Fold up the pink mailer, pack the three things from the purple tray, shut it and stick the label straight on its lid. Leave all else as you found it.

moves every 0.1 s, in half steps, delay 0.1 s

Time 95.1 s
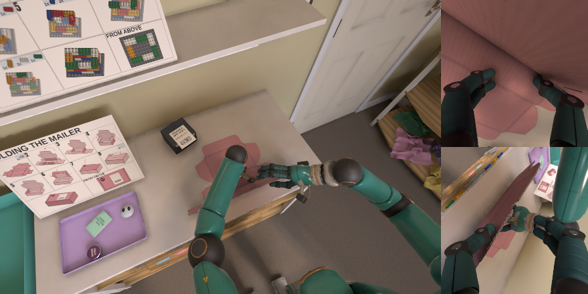C561 R542680318424563514438422514064t500458646i512540647m488540647e645686298 L515723331499600500441499419063t500540646i512460646m488459647e494659261

R518530460
R529550436 Lm500495500
R530562435e544548439 Lt500504500
R527572440e543546430 Lt500505500
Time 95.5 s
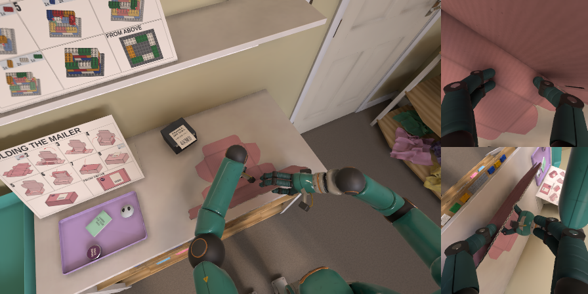C561 R545685311424563515439422514062t500461645i512540647m488540647e650690293 L515723331499600499441499419064t500540646i512460647m488459647e495659261

R522580448t500499500 Lm500498501
R520584456
R518588466t500498501 Lm500499501
R533576471493504506500 Lm500500501
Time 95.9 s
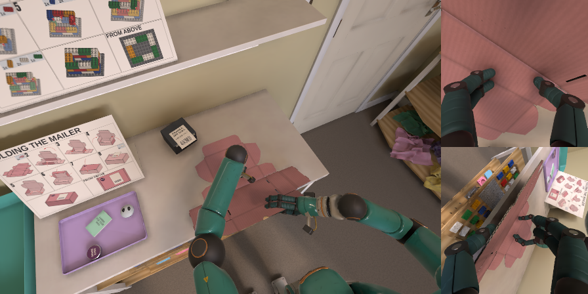C561 R552704297424563514439422514062t500461645i512540647m488540647e662701273 L516723331499600500441499419066t500541645i512460647m488457647e495659261

R572544472483514518500
R601512480475520526500 L495516496t500503501i500494501m500498500
R600494508475520521500 L496502494t500497500i500502500m500502500
R585486535476516513500e583440468 L500486491498500504500
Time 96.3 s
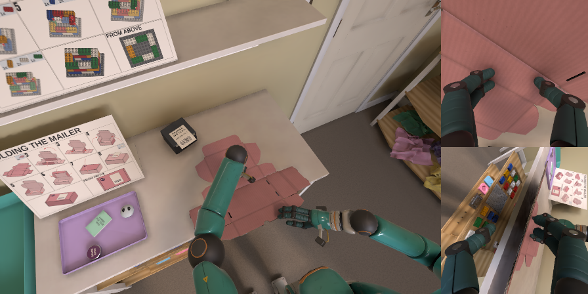C561 R568711292417554515452418531064t500459646i512540647m488540647e685695253 L515723331499600500441499419068t500543646i512458647m488457647e494659260

R581486544477514512500e571436480 L506472487504502506500t500499500i500501500m500501500
R578484547477514512500e559436485 L514468478511508514500t500506500i500495500m500495500
R564474553474516514500e541450497 L528476462519512526500t500509500i500492500m500493500
R546464567468518516500e517470515 L535480452526516534500e464502482
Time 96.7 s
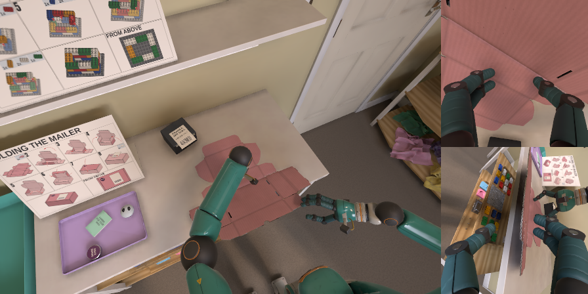C561 R584708301415550517463420548064t500459646i512540647m488540647e696684251 L517718329494600504439499421067t500542646i512458647m488458647e489658258

R526454587461520517500 L536490450531518534500e472504485
R503450603458522520500 L535492457533518533500
R479478613460520519500 L534506465536518532500
R459510618464518516500 L529516469539520529500
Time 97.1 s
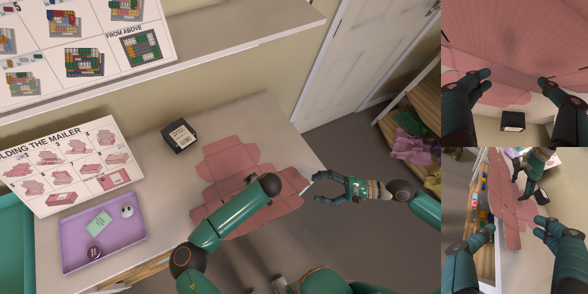C561 R590697320411542518483433573064t500459646i512540647m488540647e696680259 L524714319471591530429500429079t500549645i512452647m488452647e483659255

R448530617467518514500 L528520473538522526500
R447542612469518510500 L524520476537520526500
R446554607470518508500 L522526481530514520500
R444564602472516507500 L517532488520510514500
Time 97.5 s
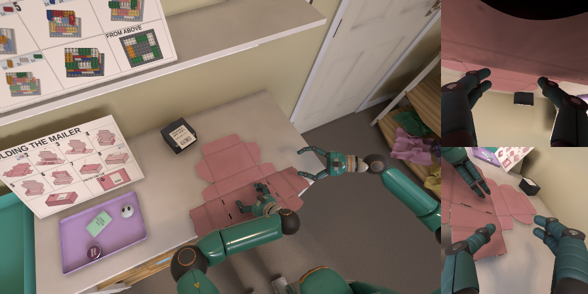C561 R581702346409537520500453588064t500459646i512540647m488540647e680687277 L530717314461570560419504442079t500549645i512452647m488452647e484664253

R442568597472516507500 L510540493510506507500
R440564587473518505500 L503540499e512516499
R438558564473520505500 L500526500
R442552540476520504500 L499522497
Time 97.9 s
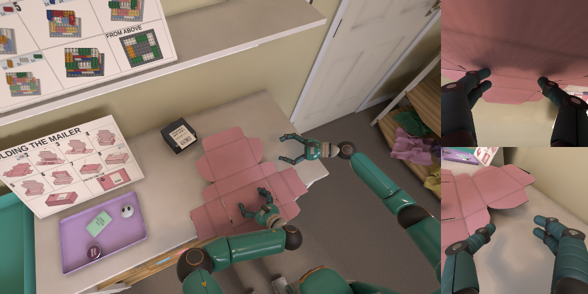C561 R569715367410536523514473595064t500459646i512540647m488540647e658691289 L533722313460560569416505446079t500549645i512453646m488452647e487668252

R465532519486514502500 Li500498501
hold
Li500497501
hold
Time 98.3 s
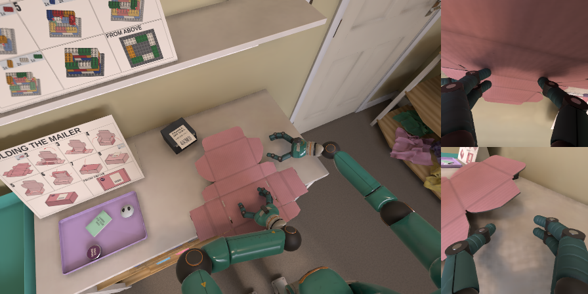C561 R561722372411536528524485596064t500459646i512540647m488540647e648692292 L533722313461560570416507446079t500549645i512454646m488452647e486668252

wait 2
R499502502 Li500496501
Li500496502
hold
Li500495502
R501500503
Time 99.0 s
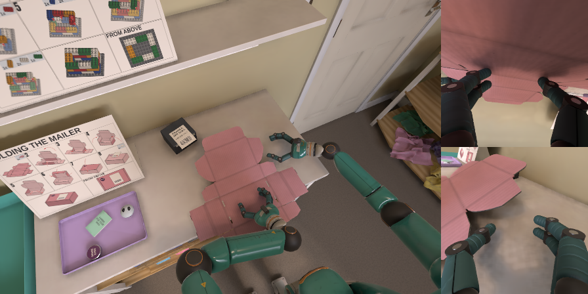C561 R561722372411536528524485596064t500459646i512540647m488540647e648692292 L533722313461560570416508446079t500549645i512454647m488452647e486668252

hold
R476500504499498502500 Li500494501
R438500507501496507500
R413500508503494508500 Li500493501
R410500509501494507500
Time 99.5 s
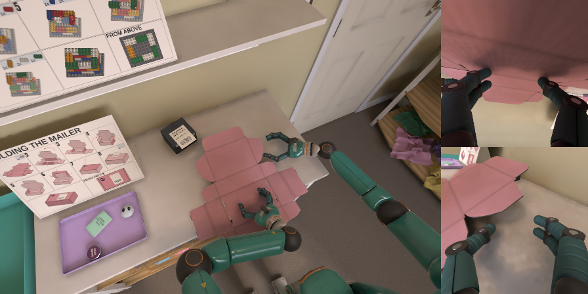C561 R555722372410534527523485596064t500459646i512540647m488540647e643692293 L533722313461560570416508446079t500549645i512454647m488452647e486668252

R436478499496492500500 Li500493500
R475444482490490489500
R502426468486486478500 Li500492500
R511432457486480469500
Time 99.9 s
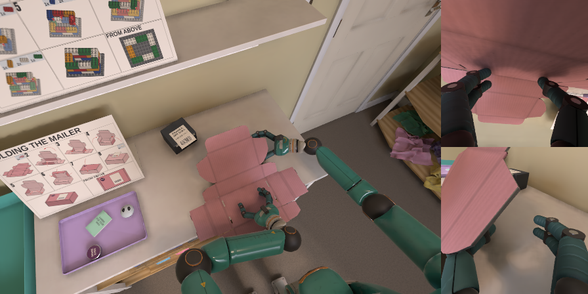C561 R541717372408535520517488598064t500459646i512540647m488540647e634688298 L533722313461560570416508446079t500549645i512453647m488452647e486668252

R512444450490468469500t500499499
R512456444495456472500
R510472439501448478500e493452530 Li500492501
R510488434508444488500e488466521
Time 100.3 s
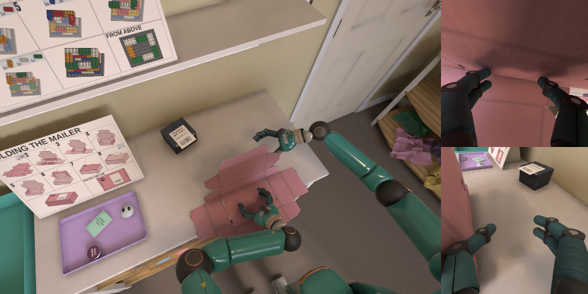C561 R544704360416555497492493599063t500460645i512540647m488540647e640677306 L533722313461560570416508446079t500549645i512453646m488452647e486668252

R511514437509446495500 Lt500501501i500491501
R511544441507452503500t500498500 Lt500501500i500491500
R507556455506466507500
R506554472503484508500 Lt500502500
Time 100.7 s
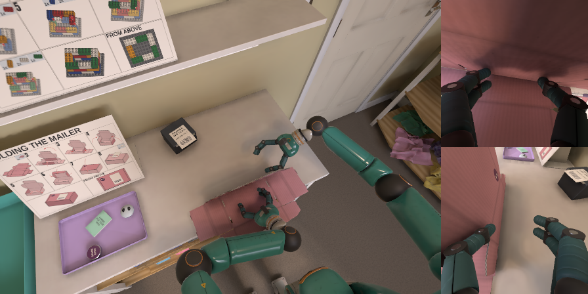C561 R546706345426559468453489588064t500459645i512540647m488540647e637674308 L533722313461560570416508446079t500549646i512453647m488452647e486668252

R506542483502496505500
R503532488
R502518492t500498501
R501510498
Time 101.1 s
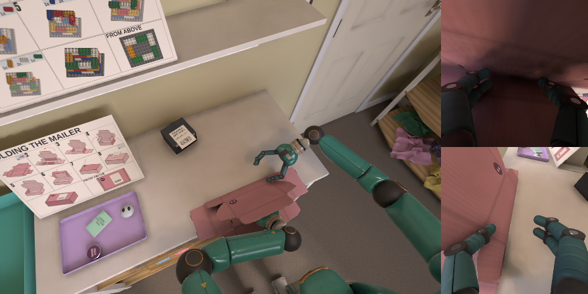C561 R547715340426557464448485584063t500460645i512540647m488540647e638679305 L533722313461560570416507446079t500549646i512453646m488452647e486668252

R500502520495512506500t500497501
R498496547489528515500t500499501i500499500m500499500 Li500490501
R494500570486532516500t500504500i500495500m500495500
R489512581486526511500 Lt500501500i500493501
